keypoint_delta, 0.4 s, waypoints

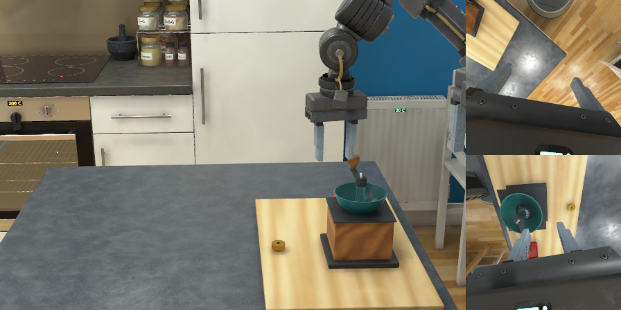R 192 485 1352, 0 100 -1, -98 -1 -18, 50. L 360 363 993, 0 100 0, 43 0 -90, 110. Camera 1623, -1 34 94, 100 2 0

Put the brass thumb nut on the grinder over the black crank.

R412568508495500516503501488 L497501500501500500501500500
